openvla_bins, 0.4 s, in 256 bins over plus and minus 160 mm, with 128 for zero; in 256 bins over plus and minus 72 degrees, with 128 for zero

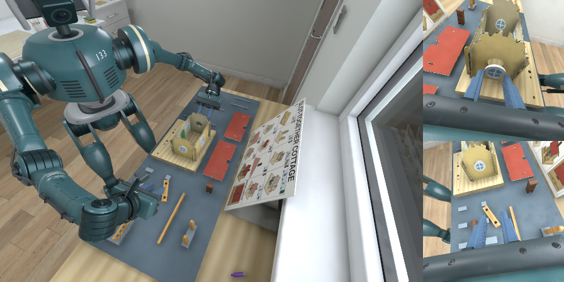R -167 143 564, 23 -4 97, 93 31 -21, 26. L -44 -96 861, -34 93 -15, -93 -31 21, 36. Base. Camera 679, 5 -65 -76

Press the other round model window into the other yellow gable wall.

128 128 128 128 128 128 59 126 133 123 128 128 128 71 128 128 128
